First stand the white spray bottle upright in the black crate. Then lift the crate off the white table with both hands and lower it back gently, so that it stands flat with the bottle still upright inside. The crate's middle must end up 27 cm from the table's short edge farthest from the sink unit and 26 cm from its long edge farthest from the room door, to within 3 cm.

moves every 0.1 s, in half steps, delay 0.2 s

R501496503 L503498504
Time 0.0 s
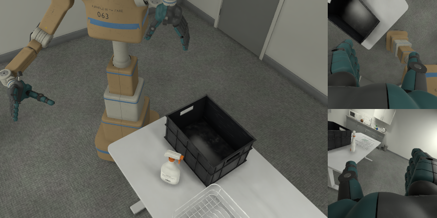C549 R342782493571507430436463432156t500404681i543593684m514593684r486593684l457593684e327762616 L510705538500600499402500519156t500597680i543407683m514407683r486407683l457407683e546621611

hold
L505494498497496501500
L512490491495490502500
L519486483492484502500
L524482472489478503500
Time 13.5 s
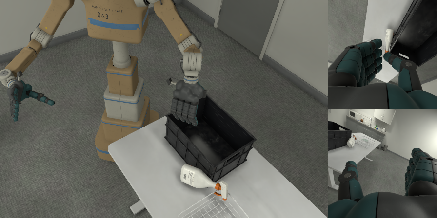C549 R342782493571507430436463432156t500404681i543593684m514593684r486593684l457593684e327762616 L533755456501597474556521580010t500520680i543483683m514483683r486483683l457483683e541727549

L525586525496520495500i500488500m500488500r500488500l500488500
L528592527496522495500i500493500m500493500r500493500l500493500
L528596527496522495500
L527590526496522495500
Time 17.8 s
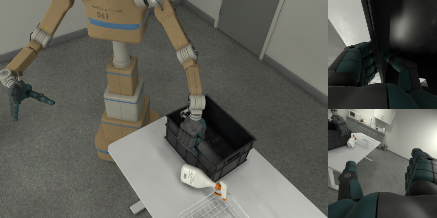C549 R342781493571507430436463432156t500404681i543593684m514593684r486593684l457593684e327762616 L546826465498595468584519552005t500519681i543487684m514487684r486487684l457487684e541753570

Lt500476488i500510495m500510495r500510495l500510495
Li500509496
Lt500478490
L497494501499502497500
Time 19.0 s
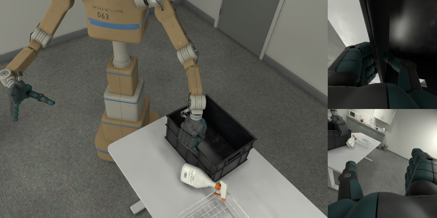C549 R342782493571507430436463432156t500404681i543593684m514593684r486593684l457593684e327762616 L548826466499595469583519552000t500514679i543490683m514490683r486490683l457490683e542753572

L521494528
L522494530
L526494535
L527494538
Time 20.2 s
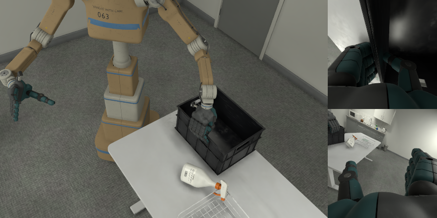C549 R343781493571507430436463432156t500404681i543593684m514593684r486593684l457593684e327762616 L564826485499595468583519552000t500514679i543490683m514490683r486490683l457490683e558751590

L504494509t500482492m500510496r500510496
hold
hold
Lt500486494i500506498m500507497r500507497l500507497
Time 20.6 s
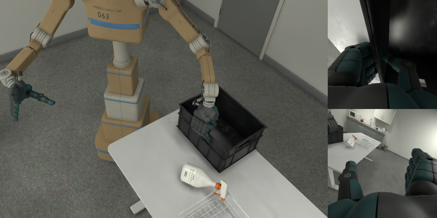C549 R343781493571507430436463432156t500404681i543593684m514593684r486593684l457593684e327762616 L566826488499595468583519552000t500514679i543490683m514490683r486490683l457490683e560751592

Lt500495498i500502499m500502499r500502499l500502499
Lt500501500i500499500m500499500r500499500l500499500
Lt500501500i500499500m500499500r500499500l500499500
Lt500502500i500498500m500498500r500498500l500498500
Lt500502500i500498500m500498500r500498500l500498500
Lt500506500i500493500m500493500r500493500l500493500
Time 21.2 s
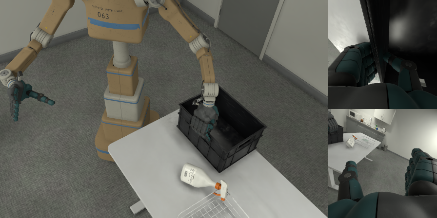C549 R343781493571507430436463432156t500404681i543593684m514593684r486593684l457593684e327762616 L566826488499595468583518552003t500516679i543487683m514487683r486487683l457487683e560751592

Lt500513500i500490499m500488500r500488500l500488500
Lt500518500i500480499m500484500r500484500l500484500
Lt500521501i500482500m500483500r500483500l500483500
Lt500521500i500481500m500481500r500481500l500481500
Lt500521500i500481500m500481500r500481500l500481500
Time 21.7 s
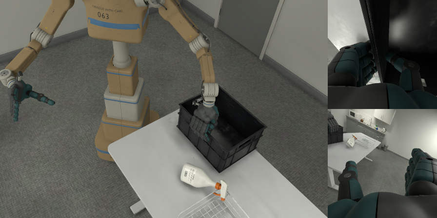C549 R343781493571507430436463432156t500404681i543593684m514593684r486593684l457593684e327762616 L566826488499595468584518552029t500528680i543473683m514473683r486473683l457473683e560751592

Lt500522500i500481500m500481500r500481500l500481500
Lt500522500i500481500m500481500r500481500l500481500
Lt500519500i500483500m500483500r500483500l500483500
hold
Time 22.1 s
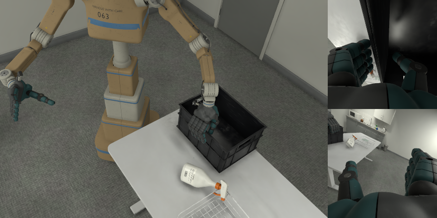C549 R343781493571507430436463432156t500404681i543593684m514593684r486593684l457593684e327762616 L566826488499595468584518552074t500551680i543451683m514451683r486451683l457451683e560751592

hold
hold
hold
hold
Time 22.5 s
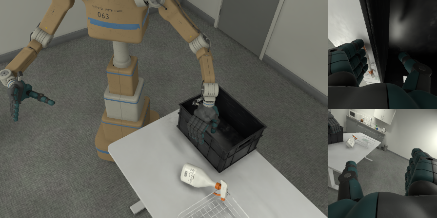C549 R343781493571507430436463432156t500404681i543593684m514593684r486593684l457593684e327762616 L566826488499595468584518552102t500565680i543437683m514437683r486437683l457437683e560751592

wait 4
L498492504
L500482504
L499468506
L499454506
L498444508
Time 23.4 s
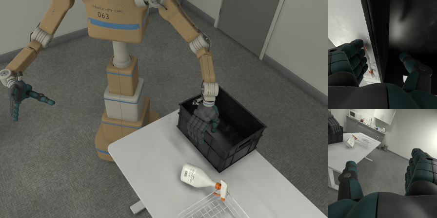C549 R343781493571507430436463432156t500404681i543593684m514593684r486593684l457593684e327762616 L566824488499595468583518552103t500566680i543437683m514437683r486437683l457437683e561749593

L498432508
L498424508500504500500
L494424499501518494500
L491434488501536487500
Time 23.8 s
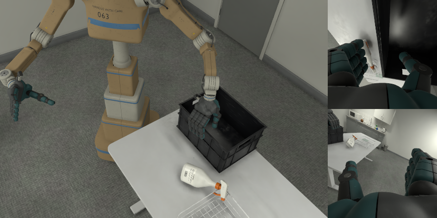C549 R343781493571507430436463432156t500404681i543593684m514593684r486593684l457593684e327762616 L566812489499595468584518552103t500566680i543437683m514437683r486437683l457437683e568742595

L488450475497550480500
L488464468496558477500
L486470467497562476500
L485470469496562475500
